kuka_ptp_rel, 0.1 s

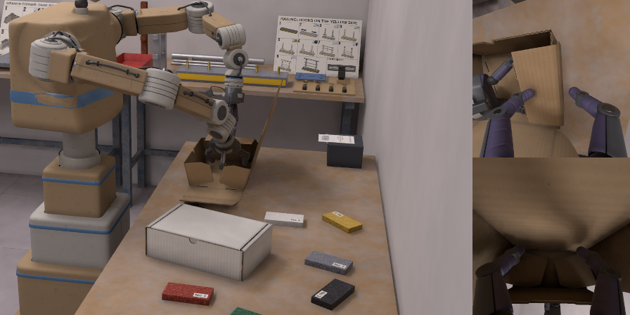R joints 83 5 -115 64 -21 21 -18, 459 67 22, 1 71 -71, -100 2 0, 85, tips 0 -52 146, 0 50 146. L joints 100 17 -105 79 -67 17 59, 455 123 92, -1 -24 -97, 10 97 -24, 57, tips 0 37 146, 0 -36 146. Torso joints 445. Base. Camera 715 -2002 786, -10 94 -34, 99 12 3

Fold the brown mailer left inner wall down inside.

R: PTP_REL {A1 -0.02, A2 -0.04, A3 -0.01, A4 -0.12, A5 0.00, A6 0.08, A7 -0.01}
R: GRIP(85.5)
L: PTP_REL {A1 -1.39, A2 -0.41, A3 -0.21, A4 -0.71, A5 1.00, A6 -0.89, A7 0.01}
L: GRIP(57.3)
